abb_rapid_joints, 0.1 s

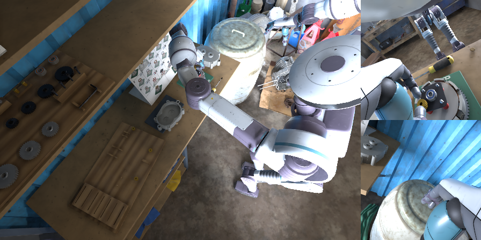R joints 62 140 -78 133 66 -11 48, 299 -654 151, 0 0 -100, 94 -35 0, 119, tips 21 -14 152, 30 130 154, 6 130 155. L joints 111 -14 -91 42 117 -106 -119, 688 -261 103, 1 1 -100, 100 3 1, 8, tips 24 -38 133, 26 -78 136, 8 -54 92. Torso joints 447. Base. Camera 324 556 1185, 23 -37 -90, -89 -44 -5
T_ROB_R: MoveAbsJ [62.4,139.6,-78.4,132.6,66.0,-11.2,47.8], vmax, fine, tool0;
T_ROB_R: g_MoveTo 119.0;
T_ROB_R: Set_thumb [21.3,-13.6,151.9];
T_ROB_R: Set_index [29.9,129.6,153.6];
T_ROB_R: Set_middle [5.8,130.3,154.5];
T_ROB_L: MoveAbsJ [111.1,-13.6,-91.1,42.0,117.5,-105.6,-119.0], vmax, fine, tool0;
T_ROB_L: g_MoveTo 7.9;
T_ROB_L: Set_thumb [23.7,-38.0,133.3];
T_ROB_L: Set_index [26.1,-78.2,135.6];
T_ROB_L: Set_middle [8.4,-54.2,92.2];
Set_torso [447.4];
Set_base [0.0,0.0,0.0];

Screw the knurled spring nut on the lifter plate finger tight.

T_ROB_R: MoveAbsJ [62.3,139.8,-78.3,132.7,66.1,-10.9,47.8], vmax, fine, tool0;
T_ROB_R: Set_thumb [21.2,-13.5,151.9];
T_ROB_L: MoveAbsJ [110.3,-4.0,-88.9,55.1,120.8,-88.1,-92.1], vmax, fine, tool0;
T_ROB_L: g_MoveTo 8.0;
T_ROB_L: Set_thumb [23.6,-38.1,133.3];
T_ROB_L: Set_index [25.7,-78.0,135.6];
T_ROB_L: Set_middle [8.4,-54.0,92.9];
Set_torso [446.5];
Set_base [0.0,-0.1,0.0];
